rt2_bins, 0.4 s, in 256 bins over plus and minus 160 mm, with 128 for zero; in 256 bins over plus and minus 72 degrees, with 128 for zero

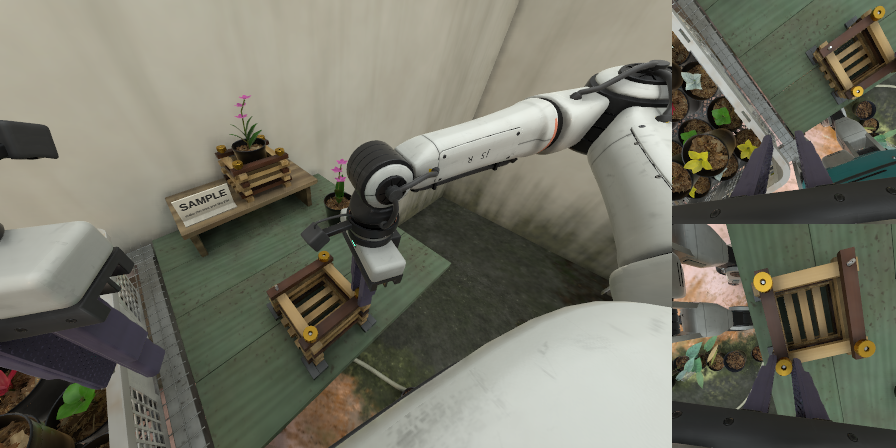R 324 -184 912, 0 0 -100, 99 -16 0, 24. L 299 120 1048, 0 0 -100, -24 -97 0, 35. Base. Camera 144 -37 1305, 65 -33 -68, -45 -89 0

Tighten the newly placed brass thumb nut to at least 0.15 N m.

0 128 128 128 128 128 37 255 128 128 128 128 128 128 186 128 128 128
